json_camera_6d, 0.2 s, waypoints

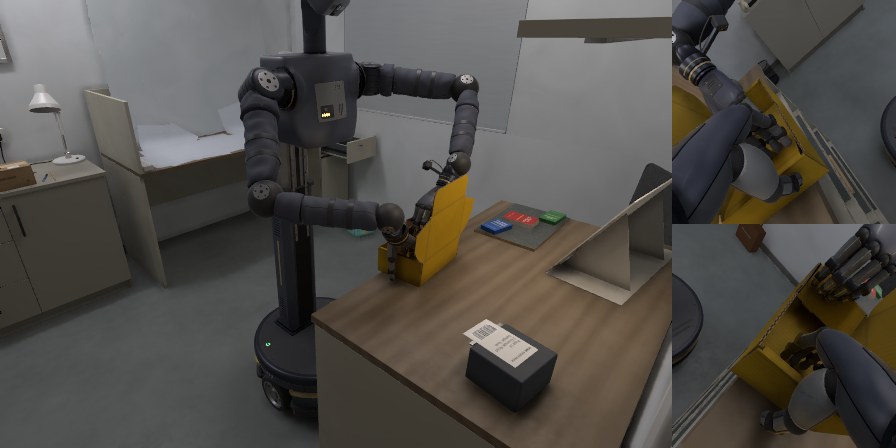R 177 125 1134, 1 92 40, 57 -34 75, 69, tips 15 5 124, 21 89 126, 4 89 125, -13 90 122, -27 90 109. L 269 12 1256, -7 92 38, 77 -19 61, 34, tips 15 -21 125, 21 -70 125, 4 -71 125, -12 -69 122, -28 -71 109. Base. Camera 1442, -1 -90 -43
{"right": {"position": [0.177, 0.125, 1.134], "rotation": [-0.823, -0.218, 0.524, 0.567, -0.339, 0.751], "gripper": 0.069, "thumb": [0.015, 0.005, 0.124], "index": [0.021, 0.089, 0.126], "middle": [0.004, 0.089, 0.125], "ring": [-0.013, 0.090, 0.122], "little": [-0.027, 0.090, 0.109]}, "left": {"position": [0.269, 0.012, 1.256], "rotation": [-0.638, -0.333, 0.694, 0.767, -0.189, 0.613], "gripper": 0.034, "thumb": [0.015, -0.021, 0.125], "index": [0.021, -0.070, 0.125], "middle": [0.004, -0.071, 0.125], "ring": [-0.012, -0.069, 0.122], "little": [-0.028, -0.071, 0.109]}, "base": [0.000, 0.000, 0.000]}

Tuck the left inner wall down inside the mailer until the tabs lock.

{"right": {"position": [0.173, 0.141, 1.140], "rotation": [-0.824, -0.234, 0.515, 0.565, -0.298, 0.769], "gripper": 0.071, "thumb": [0.015, 0.005, 0.124], "index": [0.021, 0.087, 0.125], "middle": [0.004, 0.095, 0.127], "ring": [-0.013, 0.090, 0.122], "little": [-0.028, 0.092, 0.109]}, "left": {"position": [0.270, 0.037, 1.265], "rotation": [-0.638, -0.330, 0.695, 0.769, -0.308, 0.560], "gripper": 0.032, "thumb": [0.015, -0.021, 0.124], "index": [0.021, -0.071, 0.125], "middle": [0.004, -0.066, 0.125], "ring": [-0.012, -0.064, 0.122], "little": [-0.028, -0.066, 0.109]}, "base": [0.000, 0.000, 0.000]}
